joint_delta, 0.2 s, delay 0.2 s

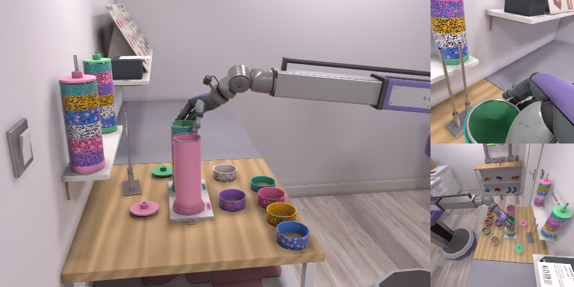R joints 4 96 305 -27 -53 83, 988 -109 237, 52 19 -83, 38 -92 3, 93, tips 14 -7 122, 21 101 120, 4 102 123, -13 102 120, -28 98 100. Torso joints 593. Base. Camera 1061 1104 611, -13 -93 -34, -99 14 0

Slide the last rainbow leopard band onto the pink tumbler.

R505508485506495490501t500500500i500500500m500501499r500501500l500501500 B500500500
